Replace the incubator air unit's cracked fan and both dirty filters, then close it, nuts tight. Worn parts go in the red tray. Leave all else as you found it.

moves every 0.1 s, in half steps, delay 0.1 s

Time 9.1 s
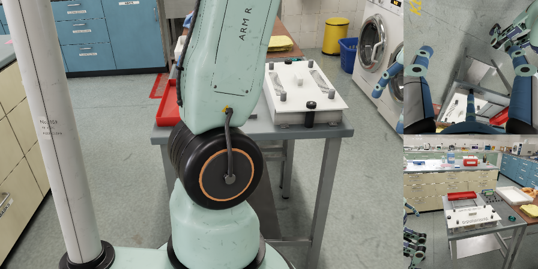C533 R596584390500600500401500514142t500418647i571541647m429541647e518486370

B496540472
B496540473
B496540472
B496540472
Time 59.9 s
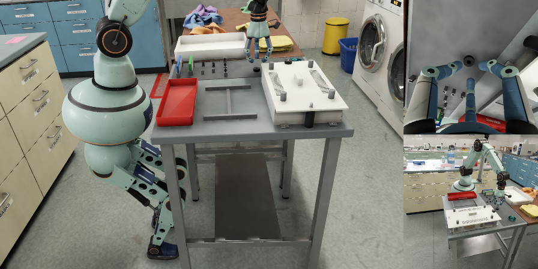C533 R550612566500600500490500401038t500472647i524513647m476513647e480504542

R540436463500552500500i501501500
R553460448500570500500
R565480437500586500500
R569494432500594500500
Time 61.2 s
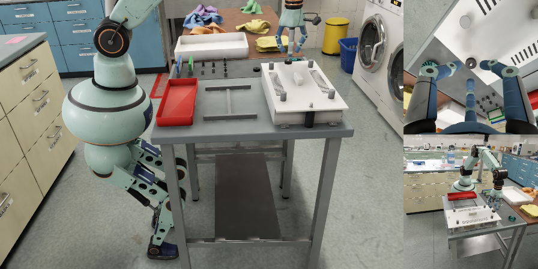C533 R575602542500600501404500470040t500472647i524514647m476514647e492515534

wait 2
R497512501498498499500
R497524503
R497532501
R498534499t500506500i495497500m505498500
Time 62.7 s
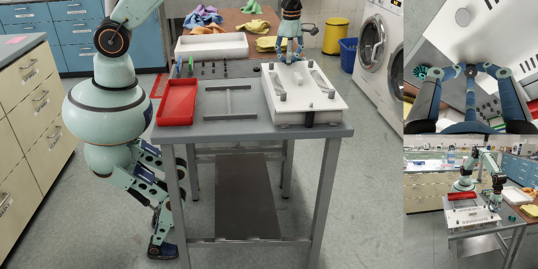C533 R574611542501600500405501470022t500481647i516509647m483510647e493517534

Rt500515493i483490490m518490490
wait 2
R498500499
R494498498500494500500
R494498498500468500500
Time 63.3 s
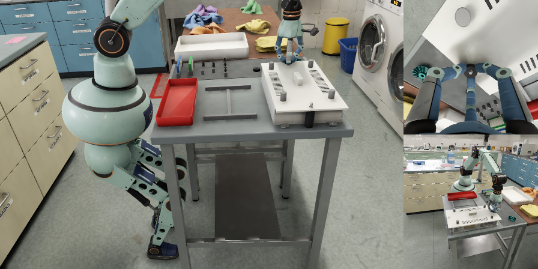C533 R574611542501600500405501468020t500482646i515509646m484509646e493517534

R497498497499442502500
R497498497499428502500
R499498497500426500500i486490491
R499498497500428500500
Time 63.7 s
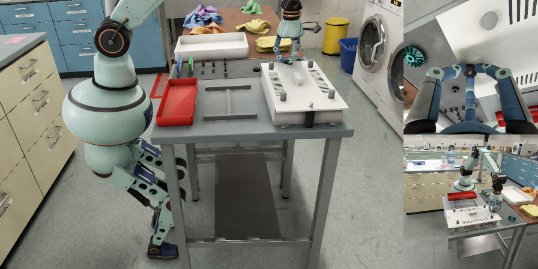C533 R574611542501600500431501427020t500482647i514509646m484508646e493517534

R499498497499426502500
R499498497499424502500
R499498497500430500500
R499498497500456500500
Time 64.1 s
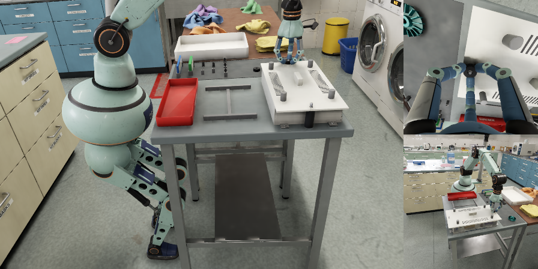C533 R575611542501600500483500401020t500481647i515509646m484509646e493517534

hold
Ri486489491m516491491
R499498496498498499500
hold
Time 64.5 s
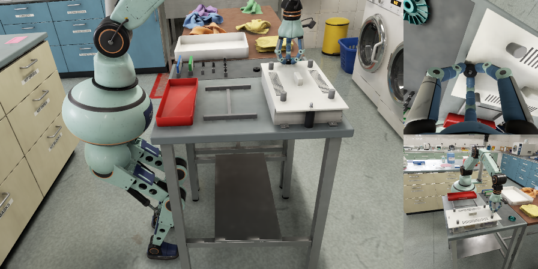C533 R575611542501600500486500401020t500481647i515508646m484508646e493517534

R499498497500500500500
hold
R499498497500492500500
R500498500500452500500t500513494i488491493m514493493
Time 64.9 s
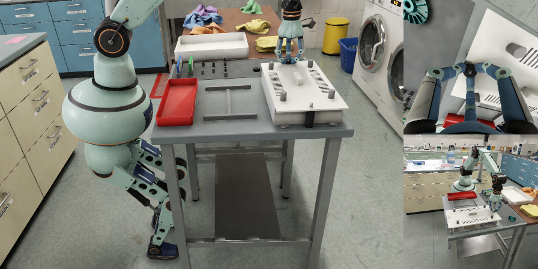C533 R574611542501600500488500401020t500481647i515508646m484508646e493517534

R499498502499410502500i489491493m513493493
R499498502497392501500t500512494
R499498502500388500500t500512495m511493494
R500498500500388500500t500511495i489491494
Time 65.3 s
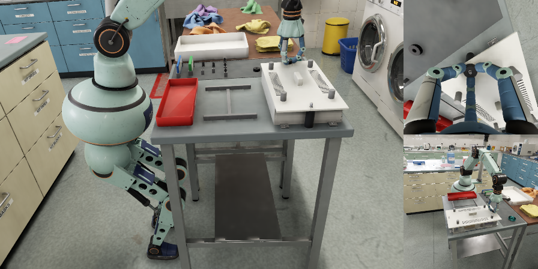C533 R575611542501600500560499420020t500482646i516509646m484509646e493517534

R500498500500388500500m511492494
R500498500500388500500
R500498500499386502500i490491494
R498498499499390502500
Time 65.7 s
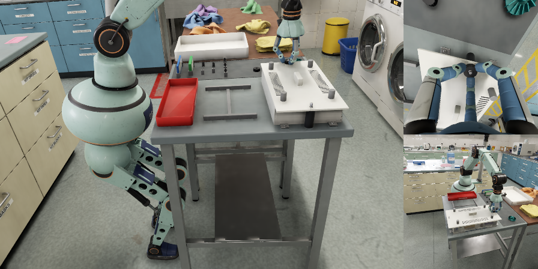C533 R575611542500600500600500504021t500482646i516509646m484509646e493517534

R498498499500390500500m511493494
R500498500500390500500
R500498500500386500500
R500498500500386500500
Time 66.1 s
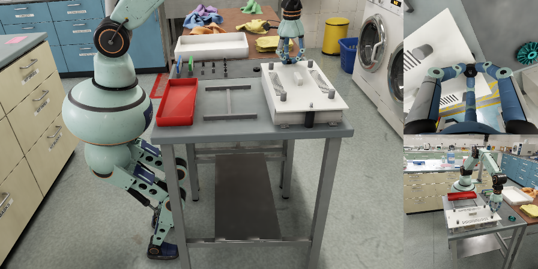C533 R575611542501600500563499578021t500482646i516509646m484509646e493517534

R500498500500388500500
R500498500500388500500
R501498498498388499500
R501498498498386499500
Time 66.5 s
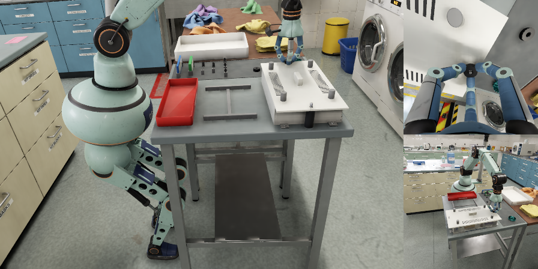C533 R574611542501600500493500600021t500482646i516509646m484509646e493517534

R500498500500388500500
R500498500499386502500m510492495
R500498500500388500500
R500498500500390500500
